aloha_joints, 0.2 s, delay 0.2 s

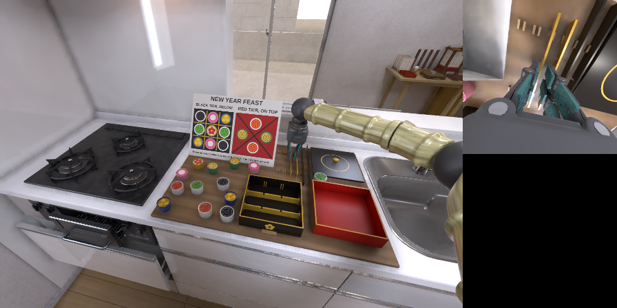R joints 93 31 80 73 95 82 46, 917 -174 64, 0 0 -100, -9 -100 0, 14. Torso joints 642. Base. Camera 136 10 653, 78 10 -61, 13 -99 0
[1.622, 0.542, 1.389, 1.268, 1.660, 1.436, 0.811, 0.12, 0.642, 0.000, 0.000, 0.000]

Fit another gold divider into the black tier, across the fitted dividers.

[1.599, 0.538, 1.378, 1.262, 1.650, 1.407, 0.810, 0.13, 0.642, 0.000, 0.000, 0.000]
